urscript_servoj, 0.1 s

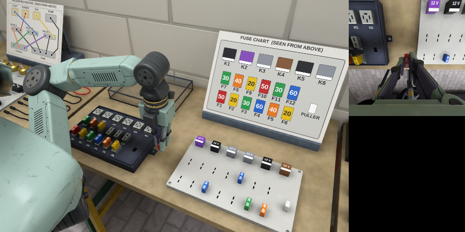R joints -52 107 59 128 57 102 -85, 524 -95 108, 0 -1 -100, 2 -100 1, 11. Torso joints 583. Base. Camera 80 -411 675, 65 39 -65, 47 -88 -5
servoj([-0.9049, 1.8608, 1.0252, 2.2257, 0.9940, 1.7864, -1.4875])
rq_move(232)
set_torso([0.583])
set_base([0.000, 0.000, 0.0000])

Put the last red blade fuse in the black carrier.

servoj([-1.0818, 1.8537, 1.0155, 2.2414, 0.9880, 1.7975, -1.3275])
rq_move(255)
set_torso([0.584])
